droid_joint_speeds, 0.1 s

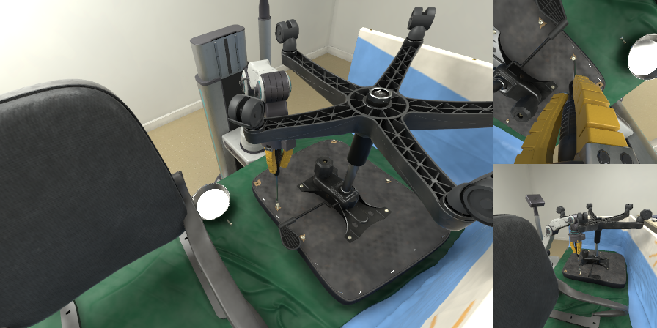R joints 25 27 45 101 6, 470 -192 1014, 10 -5 -99, -52 -85 -1, 16. Torso joints 262. Camera 837 -494 1549, -59 33 -74, 56 82 -9

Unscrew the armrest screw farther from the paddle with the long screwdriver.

[0.00, -0.02, 0.03, -0.02, 2.05, 0.96, 0.000]
